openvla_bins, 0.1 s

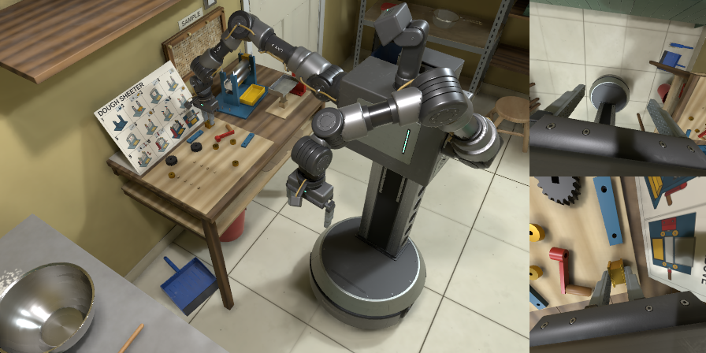R -247 -247 1844, 5 68 73, -81 -40 43, 24. L 119 93 1115, 5 68 73, -75 -46 48, 110. Base. Camera 1213, -5 -68 -73

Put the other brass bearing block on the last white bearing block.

128 124 124 128 128 128 3 128 128 128 128 128 128 255 128 128 128
